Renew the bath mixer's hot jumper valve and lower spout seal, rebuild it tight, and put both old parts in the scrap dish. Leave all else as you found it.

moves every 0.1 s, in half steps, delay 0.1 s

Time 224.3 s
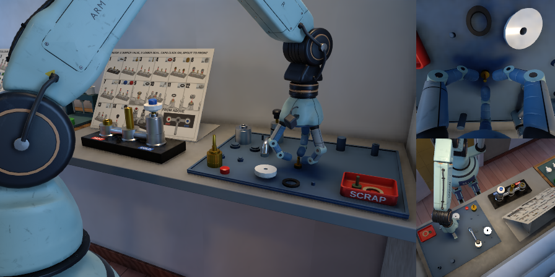C518 R550568413500600500451500587028t500478633i519511632m481511632e485454382

hold
hold
Rt500506500i496498500m504498500
hold
hold
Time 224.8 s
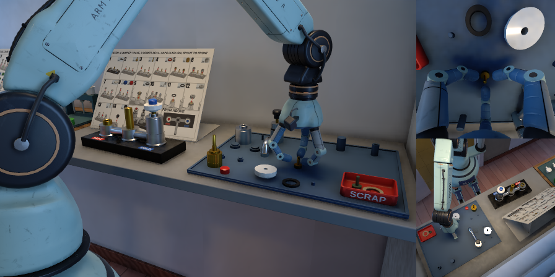C518 R550568413500600501451500587027t500479633i519511632m481511632e485454382

Rt500504500i496498500m504498500
Rt500503500i496498500
Rt500504500i496498500m504498500
Rt500504500i496498500m504498500
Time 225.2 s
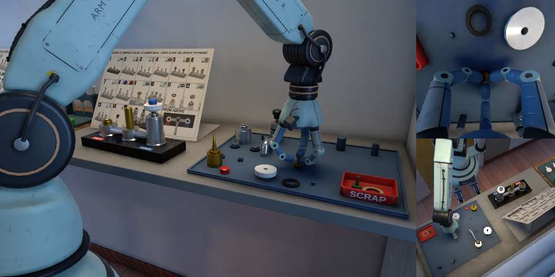C518 R550568413500600501451500587015t500486633i514508632m486508632e485454382

Rt500504500i496498500m504498500
Rt500504500i496498500m504498500
Rt500505500i496497500m504498500
Rt500505500i496497500m504497500
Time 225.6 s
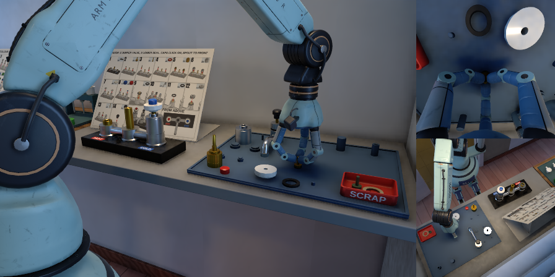C518 R550568413500600501451500587006t500490633i510506632m490506632e485454382

Rt500499500i498499500m499500500
Rt500502498i498499498m502498498
Rt500504496i495497495m505496495
Rm507496495
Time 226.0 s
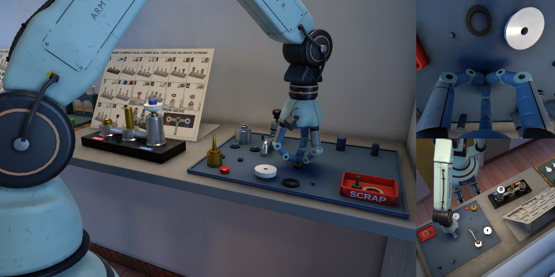C518 R550568413500600501451500587003t500491633i508505633m491506633e485454382

Ri496498497m505497497
R500492500t500503498
R500480500
R493464500
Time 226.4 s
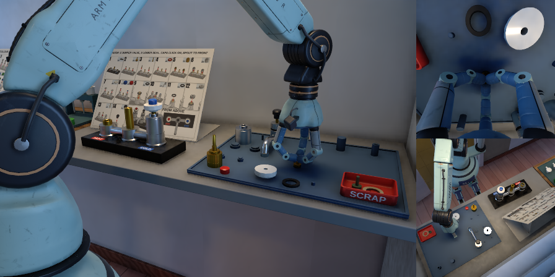C518 R550568413500600501451500587002t500492632i507504632m491505632e485454382

R481450505
R456446511
R432448518
R411454522
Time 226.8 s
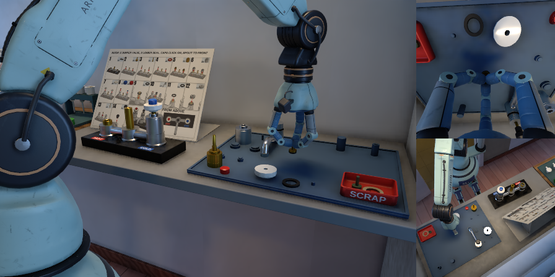C518 R545558414500600501451500587002t500492632i507504632m491505632e478449380

R402462526499500502500
R402466526t500504497i495497497m506496496
R400468525499500502500t500505497i495497496m507496495
R399468527i494497496
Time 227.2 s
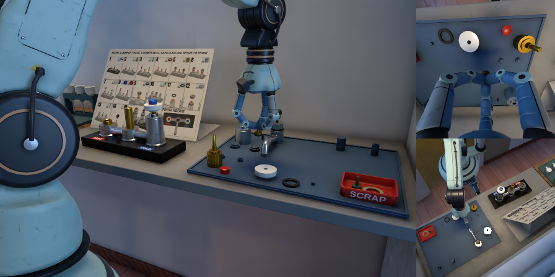C518 R525549420501600500451500587002t500492632i507504632m491505632e463441376

R399468527
R400468525
R400468525
R402468526
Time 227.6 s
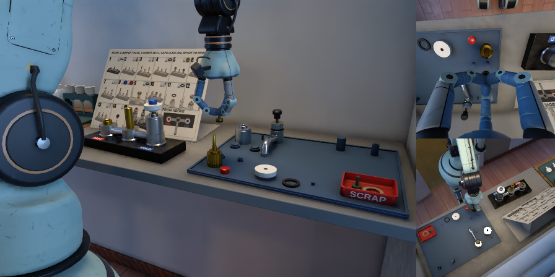C518 R500541426501600500451501587001t500492632i507504632m492505632e449435366

R400468528
R399468527
R399470527
R398472531
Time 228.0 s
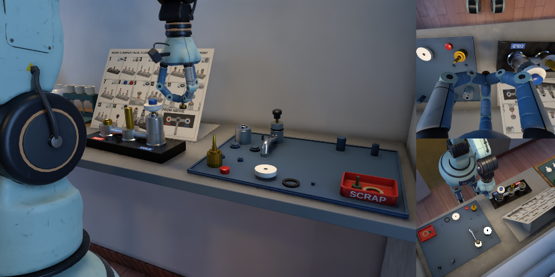C518 R481535432501600500451501587001t500492632i507504632m492505632e444434361

R401476535
R403484543
R405492551
R408500558
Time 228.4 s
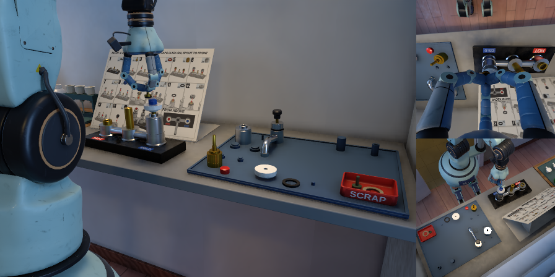C518 R456529441501600500451501587001t500492632i507504632m492505632e445434361

R412508564
R416516569
R420526574
R427536573
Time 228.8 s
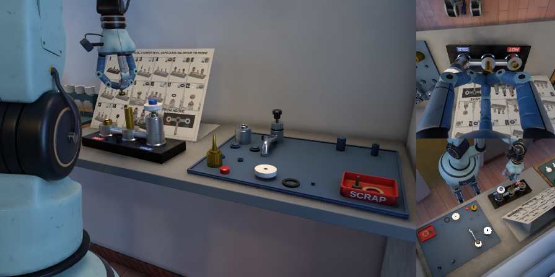C518 R439531453501600500451501587001t500492632i507504632m492505632e444436371

R436544567
R449552551
R466556534
R483552518
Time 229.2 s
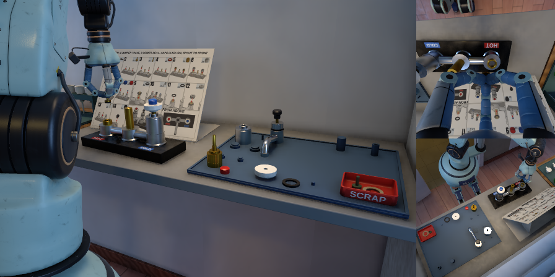C518 R425540466500600499451501587001t500492632i507504632m492505632e440442387

R493538508
R499524502t500504498i496498497m505496496
R500516500t500503498i497498498m504496497
R500510500
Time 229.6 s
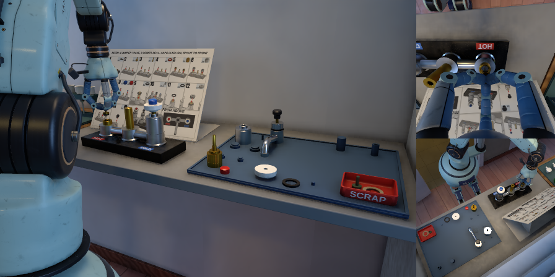C518 R423549469500600500451500587001t500492632i507504632m492505632e439445393

hold
hold
hold
R503506499
R504512498
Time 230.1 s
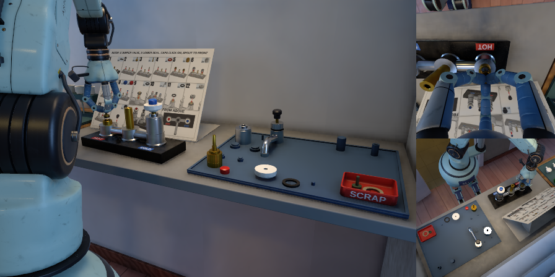C518 R423550469500600500451500587002t500492633i508504632m491505632e439445393

R503514499i496498497m505497496
R500516500t500504497
R500516500
R500516500i495498497m506496496
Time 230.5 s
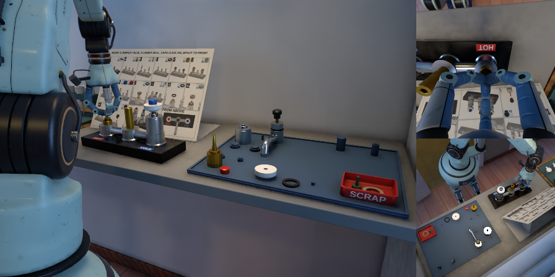C518 R423553468500600500451500587001t500492632i507504632m492505632e439445394

R500514500
R500508500
hold
R502504501t500505497
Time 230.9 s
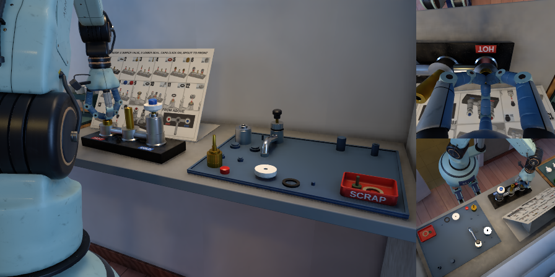C518 R423555468500600500451500587001t500492632i507504632m492505632e439446395

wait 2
Rt500502499i497499499m503498498
R500502500t500499500i499500500m501500500
Rt500498500i502501500m498501500
R500500500t500496500i504502500m496502500
R502488501t500488501i510505500m490505500
